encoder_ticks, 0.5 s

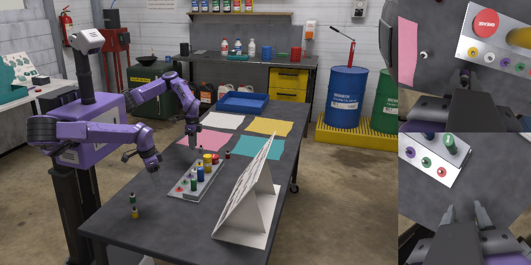R joints 134 44 50 122 -51 -70 42, 444 -130 125, 15 14 -98, 67 -74 -1, 46. L joints 120 62 61 118 -48 -100 89, 441 248 107, 0 1 -100, 12 -99 -1, 23. Torso joints 672. Base. Camera 1033 -1098 817, -35 85 -40, 93 37 -2
3576,2547,2621,3435,1466,1255,2523,46,3416,2754,2745,3396,1499,914,3065,23,672,0,0,2048

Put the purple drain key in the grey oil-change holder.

3658,2867,2504,3602,1342,1198,2405,46,3343,2512,2778,3287,1485,1022,3161,0,673,0,0,2048
